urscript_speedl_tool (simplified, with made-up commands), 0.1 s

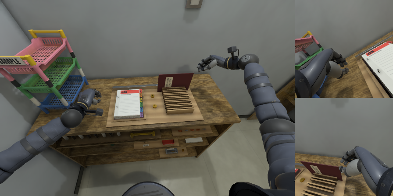R 311 412 601, -67 73 12, 3 -13 99, 10, tips 15 34 124, 21 59 125, 4 59 125, -13 59 122, -28 61 110. L -274 506 448, 8 82 56, 6 56 -83, 8, tips 15 -35 124, 21 -58 126, 4 -58 125, -12 -59 122, -28 -61 109. Base. Head -8 48. Camera 612, 0 75 66, 100 0 0

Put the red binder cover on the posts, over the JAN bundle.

right: speedl(in_tool([0.000, -0.001, 0.022, 0.00, 0.00, 0.00]), a=5)
right: rq_move(229)
right: set_thumb([0.000, 0.000, 0.000])
right: set_index([0.000, 0.000, 0.000])
right: set_middle([0.000, 0.000, 0.000])
right: set_ring([0.000, 0.000, 0.000])
right: set_little([0.000, 0.000, 0.000])
left: speedl(in_tool([0.000, 0.000, 0.000, 0.00, 0.00, 0.00]), a=5)
left: rq_move(233)
left: set_thumb([0.000, 0.000, 0.000])
left: set_index([0.000, 0.000, 0.000])
left: set_middle([0.000, 0.000, 0.000])
left: set_ring([0.000, 0.000, 0.000])
left: set_little([0.000, 0.000, 0.000])
set_base([0.000, 0.000, 0.00])
set_head([0.00, 0.00])
